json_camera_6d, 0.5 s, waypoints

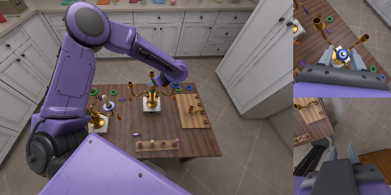R 541 59 375, 0 59 81, 100 8 -6, 35. L 34 -92 647, -46 8 88, 70 -58 42, 50. Base. Head 29 54. Camera 746, 0 -58 -81
{"right": {"position": [0.541, 0.059, 0.375], "rotation": [0.096, -0.806, 0.584, 0.995, 0.078, -0.056], "gripper": 0.035}, "left": {"position": [0.034, -0.092, 0.647], "rotation": [-0.547, -0.810, -0.208, 0.698, -0.580, 0.420], "gripper": 0.050}, "base": [0.000, 0.000, 0.000], "head": [0.498, 0.948]}

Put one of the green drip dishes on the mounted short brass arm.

{"right": {"position": [0.541, 0.059, 0.375], "rotation": [0.096, -0.806, 0.584, 0.995, 0.078, -0.056], "gripper": 0.035}, "left": {"position": [0.058, -0.101, 0.597], "rotation": [-0.554, -0.805, -0.213, 0.691, -0.587, 0.421], "gripper": 0.050}, "base": [0.000, 0.000, 0.000], "head": [0.497, 0.948]}
